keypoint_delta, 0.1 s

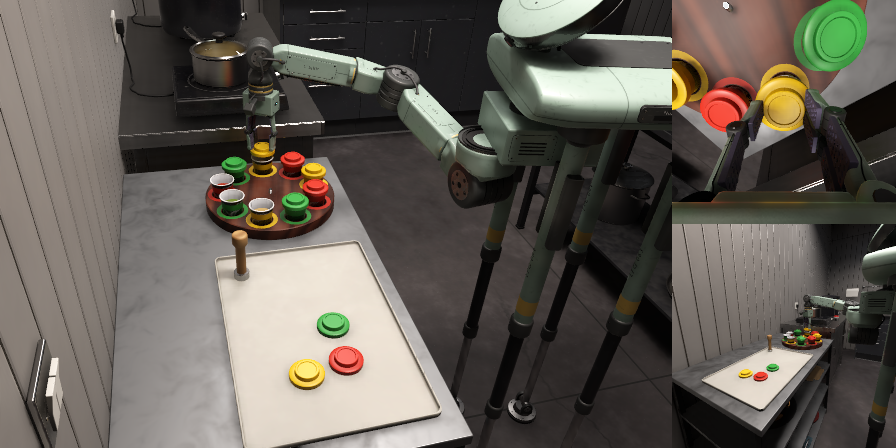R -168 737 1442, 0 100 -1, -95 0 31, 45. Base. Camera 1657, 3 57 82, 100 -5 0

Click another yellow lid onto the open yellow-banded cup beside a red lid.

R499510500493499503504499499 B500500500
